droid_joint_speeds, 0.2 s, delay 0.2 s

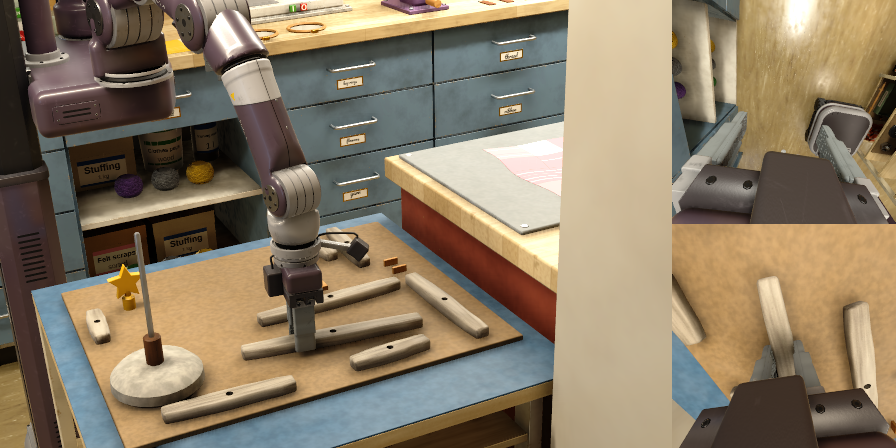R joints 77 59 36 53 -1 32 111, 163 -642 26, -1 0 -100, 14 99 -1, 26. L joints 43 50 18 78 0 34 -43, 398 502 130, 0 0 -100, 0 -100 0, 94. Torso joints 748. Base. Camera -249 -1812 737, 35 85 -40, 92 -40 -5

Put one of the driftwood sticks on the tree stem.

[0.01, -0.65, 0.01, 0.39, 0.00, 0.25, -0.02, 1.00, 0.00, 0.00, 0.00, 0.00, 0.00, 0.00, 0.00, 0.00, 0.000, 0.000, 0.000, 0.00]
